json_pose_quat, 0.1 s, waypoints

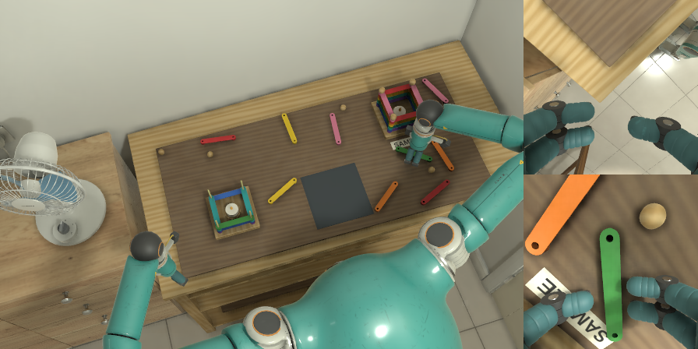R 412 -415 21, 0 0 -100, -66 75 0, 27, tips 0 -23 130, 12 21 131, -12 22 131. L 364 392 154, 1 1 -100, -86 -52 -1, 27, tips 0 23 129, 12 -21 131, -12 -21 131. Base. Camera -129 252 1585, 40 -13 -91, -44 -90 -7
{"right": {"position": [0.412, -0.415, 0.021], "rotation": [0.001, 0.353, -0.936, -0.001], "gripper": 0.027, "thumb": [0.000, -0.023, 0.130], "index": [0.012, 0.021, 0.131], "middle": [-0.012, 0.022, 0.131]}, "left": {"position": [0.364, 0.392, 0.154], "rotation": [0.005, -0.871, 0.491, -0.001], "gripper": 0.027, "thumb": [0.000, 0.023, 0.129], "index": [0.012, -0.021, 0.131], "middle": [-0.012, -0.021, 0.131]}, "base": [0.000, 0.000, 0.000]}

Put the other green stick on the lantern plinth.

{"right": {"position": [0.412, -0.415, 0.014], "rotation": [-0.001, 0.356, -0.934, 0.000], "gripper": 0.015, "thumb": [0.000, -0.016, 0.130], "index": [0.012, 0.015, 0.131], "middle": [-0.012, 0.014, 0.131]}, "left": {"position": [0.363, 0.392, 0.155], "rotation": [0.005, -0.872, 0.489, -0.002], "gripper": 0.026, "thumb": [0.000, 0.023, 0.130]}}
